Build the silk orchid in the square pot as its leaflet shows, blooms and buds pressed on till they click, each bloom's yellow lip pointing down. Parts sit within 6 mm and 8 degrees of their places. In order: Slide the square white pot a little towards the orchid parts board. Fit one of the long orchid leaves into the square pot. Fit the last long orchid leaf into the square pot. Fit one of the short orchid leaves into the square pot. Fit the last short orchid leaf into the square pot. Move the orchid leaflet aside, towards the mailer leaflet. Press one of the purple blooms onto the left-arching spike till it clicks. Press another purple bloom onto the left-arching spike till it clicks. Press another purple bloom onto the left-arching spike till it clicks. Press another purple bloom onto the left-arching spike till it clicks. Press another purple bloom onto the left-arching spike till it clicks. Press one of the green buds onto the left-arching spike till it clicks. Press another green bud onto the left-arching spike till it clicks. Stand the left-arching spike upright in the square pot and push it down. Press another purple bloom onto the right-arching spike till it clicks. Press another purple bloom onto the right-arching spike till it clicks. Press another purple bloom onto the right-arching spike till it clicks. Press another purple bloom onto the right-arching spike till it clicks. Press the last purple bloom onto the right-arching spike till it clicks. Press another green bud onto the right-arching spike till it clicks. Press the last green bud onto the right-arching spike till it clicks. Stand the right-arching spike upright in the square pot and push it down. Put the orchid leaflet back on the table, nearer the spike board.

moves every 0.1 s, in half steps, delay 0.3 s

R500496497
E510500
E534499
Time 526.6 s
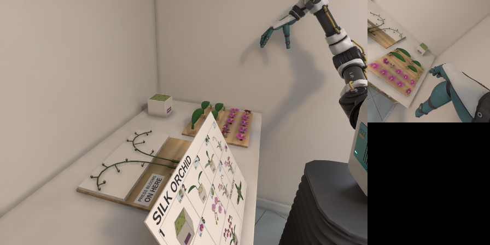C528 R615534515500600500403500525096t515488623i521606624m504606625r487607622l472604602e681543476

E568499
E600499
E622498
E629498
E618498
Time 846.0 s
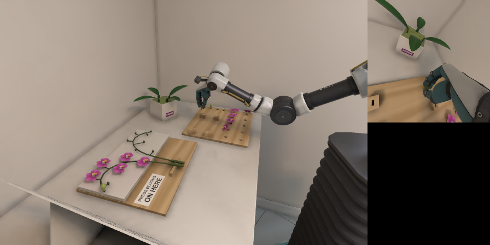C528 R528607498500600500454500589006t515535624i524555626m506556625r490543556l478542551e607587442

B504503507
B511508521
B518514536
B525520548
R495498495 B531525560
B535529568
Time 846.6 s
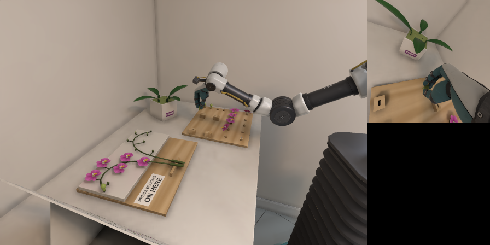C528 R517607488500600500449500586005t515535624i524556626m506556625r490543556l478542551e598587436

B537531573
Ri496484493m500491496 B539532576
B537531574
B535530571
B531526563
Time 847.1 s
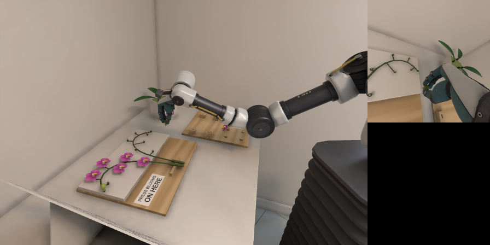C528 R475607441500600500432500573005t515535624i524556626m506556625r490543556l478542551e563587405

B526521551
B520516539
B513510525
hold
hold
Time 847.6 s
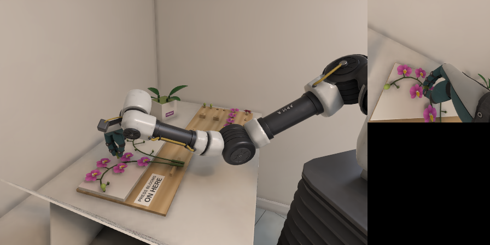C528 R445607385500600501417500556006t515535624i523556626m507556625r490543556l478542551e541587373

hold
hold
hold
hold
hold
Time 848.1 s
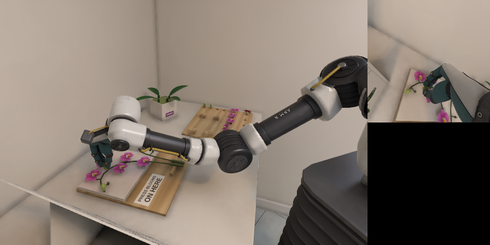C528 R443607379500600500415500553006t515535624i523556626m507556625r490543556l478542551e539587370

hold
hold
hold
hold
R502514497502500497500
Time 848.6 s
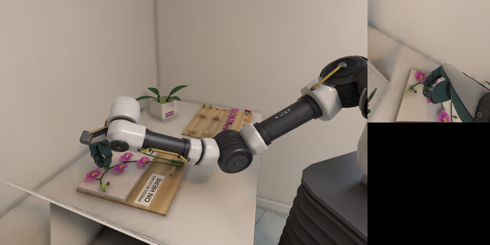C528 R443607378500600500415500553006t515535624i523556626m507556625r490543556l478542551e539587369

R501532496503500492500
R502542494504500491500m499492496
R501538496503500492500
R502532497
R503524500
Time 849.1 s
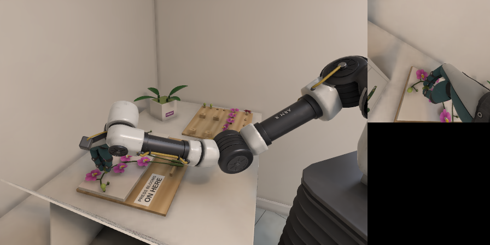C528 R443612377504600502415502553006t515535624i523556626m507557625r490543556l478542551e539587368

R503512500
R503502500
hold
hold
hold
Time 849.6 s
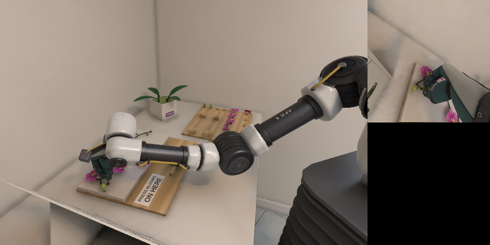C528 R443618377506600503415504553006t515535624i523556626m506557625r490543556l478542551e539587368

R502498497
R502502497
R503506500
R503512500
R503516500m499493497
hold
R503512500
hold
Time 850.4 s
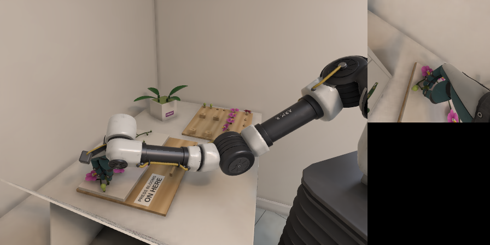C528 R442619377505600503415503553006t515535624i523556626m506556625r490543556l478542551e539588367

hold
hold
R503512500
R504512498
R506514499
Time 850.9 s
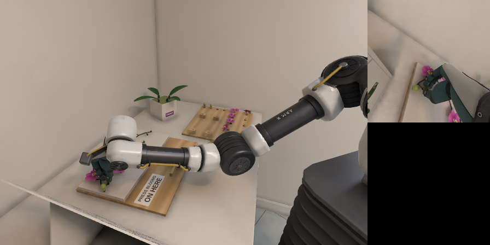C528 R442621377506600503415503553006t515535624i523556626m506556625r490543556l478542551e539588367

hold
R506506499
R503498500501502498500
R497498500501504498500
R490498503500506500500
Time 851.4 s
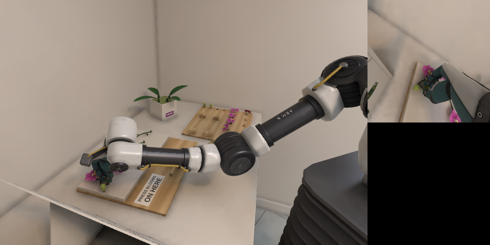C528 R442621377505600503415503553006t515535624i523556626m506556625r490543556l478542551e539588367

R482498504500508500500
R476498505500510500500t504525490m500494498
R476498505500510500500
R482498504500508500500
R490498503
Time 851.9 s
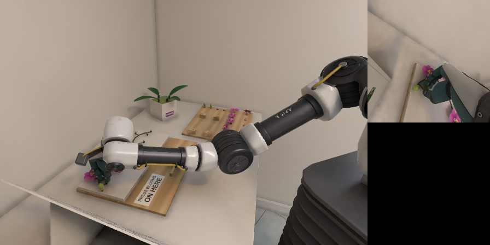C528 R439621378506600503419503558006t515535624i523556626m506557625r490543556l478542551e536583366

hold
hold
hold
Rt503513496i498491497m500496499
Rt500499500i500499500m500499500
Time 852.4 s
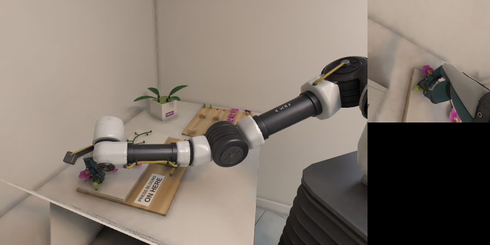C528 R436621379507600502421504561006t514536624i523556626m506557625r490543556l478542551e533578365

Rt500498500i500502500m500502500
Rt500496500i500504500m500504500
Rt500491500i500513500m500511500r500499502l500499501
Rt501489500i500513499m500512500r500498506l501498505
Rt501494500i500508499m500507499r500499504l500499503
Ri500502500r500499503l501498503
Rt500501500i500499500r500499505l501498503
